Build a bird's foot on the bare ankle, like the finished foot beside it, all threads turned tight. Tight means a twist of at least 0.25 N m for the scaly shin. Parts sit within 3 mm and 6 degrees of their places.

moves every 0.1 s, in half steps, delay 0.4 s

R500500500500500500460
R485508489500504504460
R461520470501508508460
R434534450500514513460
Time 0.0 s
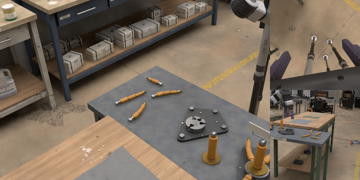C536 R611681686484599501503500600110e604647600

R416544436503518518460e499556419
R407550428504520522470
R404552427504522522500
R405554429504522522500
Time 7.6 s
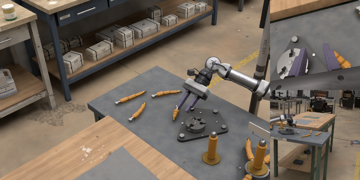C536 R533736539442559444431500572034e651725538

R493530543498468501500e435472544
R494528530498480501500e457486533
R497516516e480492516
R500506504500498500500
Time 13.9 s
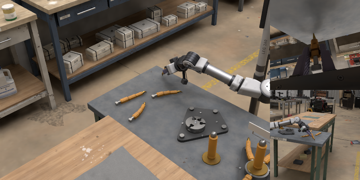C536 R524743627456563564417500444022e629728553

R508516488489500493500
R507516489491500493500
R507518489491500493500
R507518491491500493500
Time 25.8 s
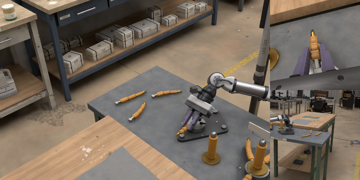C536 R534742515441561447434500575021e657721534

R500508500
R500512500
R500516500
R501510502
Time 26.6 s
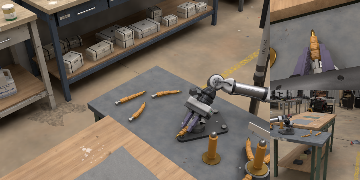C536 R534745515441561448434500575021e657722535

R500500500500500500500
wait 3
R500500500500500500521
R500502500
hold
R500504500
hold
hold
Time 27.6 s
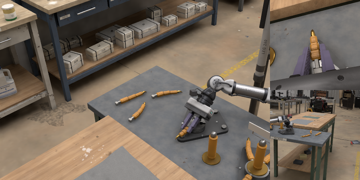C536 R534746515441561447434500575021e658723535

hold
hold
R500468500502500499500
R501438502
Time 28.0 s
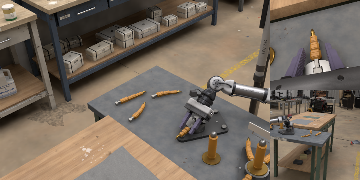C536 R534747515441561447434500575042e658723535

R501428502
R500442500
R499466498
hold
hold
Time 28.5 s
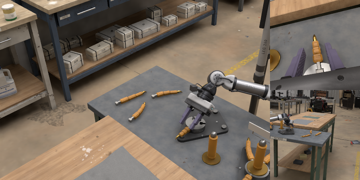C536 R534738515441561448434500575042e657720534

hold
R500500500 B499498499
B496492495
B491484489
B486475483
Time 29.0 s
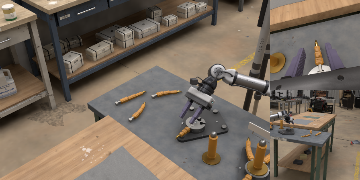C536 R534732515441562448434500575042e656716533

B482469479
B480465477
B479463476
B480463476
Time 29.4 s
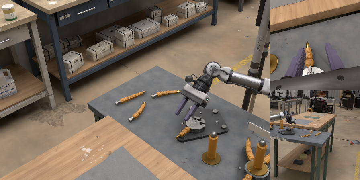C536 R528732523440562449435500576042e652716537

B481467478
B484472481
B488479485
B493487491
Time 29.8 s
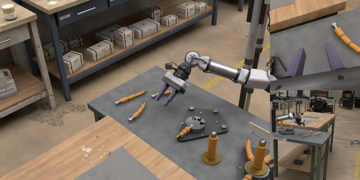C536 R508732551436562453441500581042e634716555

B497495496
hold
hold
hold
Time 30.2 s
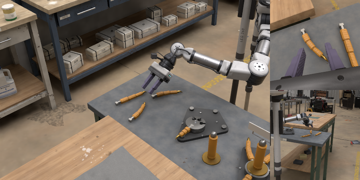C536 R495732572434561457445500584042e619716571

hold
hold
hold
R474500510499500503500
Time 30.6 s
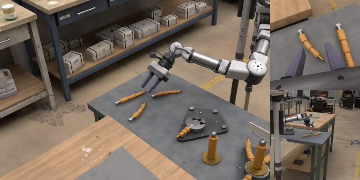C536 R494732573434561457445500584042e617716573

R446500520499502503500
R422504532497504503500
R412512533496504506500
R424536531496502506500
R445554523
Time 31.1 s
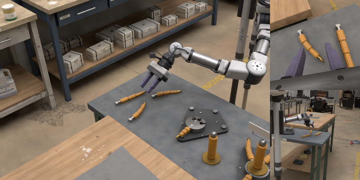C536 R492732574434561457445500584042e616716574

R465558515499502503500
R478546508
R491528504
hold
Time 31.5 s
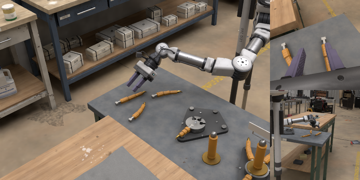C536 R476736580431558457447500585042e602715582

R500500500
hold
hold
hold
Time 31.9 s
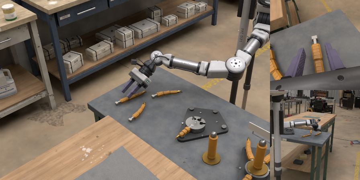C536 R470745582430557457448500585042e599719586

R488516492
R475534484501498502500
R475536484
R483524489
R492510495
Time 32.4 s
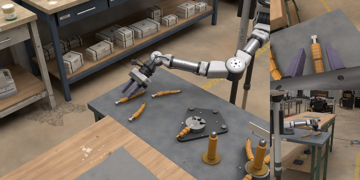C536 R470745582430557457448500585042e599719586

hold
hold
R502500499500500500460
R500502500500500500460
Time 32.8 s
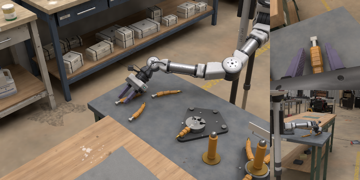C536 R465752579430557457447499585042e596720589

R500502500500500500460
hold
R500500500500500500473
R500500500
